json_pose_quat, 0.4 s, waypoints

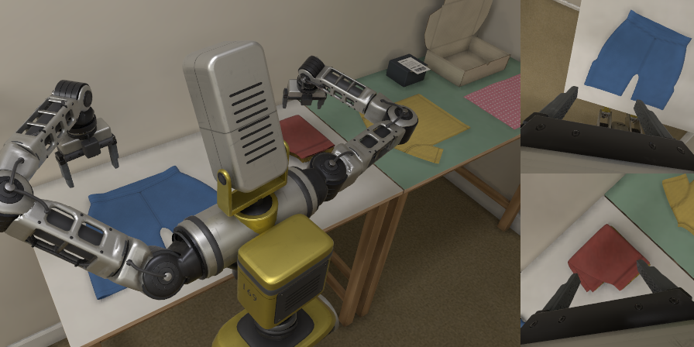R 432 -519 194, 38 -28 -88, -60 -80 0, 102. L 394 193 312, 0 0 -100, 0 -100 0, 101. Base. Camera -497 449 1100, 56 -48 -67, -63 -78 4
{"right": {"position": [0.432, -0.519, 0.194], "rotation": [0.075, 0.920, -0.310, 0.229], "gripper": 0.102}, "left": {"position": [0.394, 0.193, 0.312], "rotation": [0.001, 1.000, 0.000, 0.000], "gripper": 0.101}, "base": [0.000, 0.000, 0.000]}

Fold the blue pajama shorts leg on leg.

{"right": {"position": [0.456, -0.467, 0.189], "rotation": [0.062, 0.936, -0.283, 0.202], "gripper": 0.093}, "left": {"position": [0.374, 0.158, 0.269], "rotation": [0.001, 1.000, -0.008, 0.000], "gripper": 0.092}}
